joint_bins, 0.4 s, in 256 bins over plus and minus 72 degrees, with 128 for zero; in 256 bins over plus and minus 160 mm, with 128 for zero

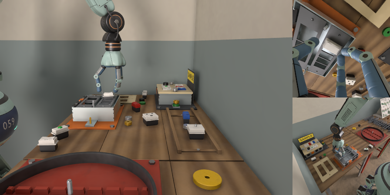R joints -20 26 114 -4 34 26, 409 154 91, 0 0 -100, 100 -6 0, 37, tips 0 -59 146, 9 4 146, -9 5 145. Torso joints 288. Base. Camera 464 -718 271, 8 97 -24, 100 -8 0

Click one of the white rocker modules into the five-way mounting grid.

127 123 137 127 124 130 65 128 128 128 127 129 129 128 128 128 128 128 128 128
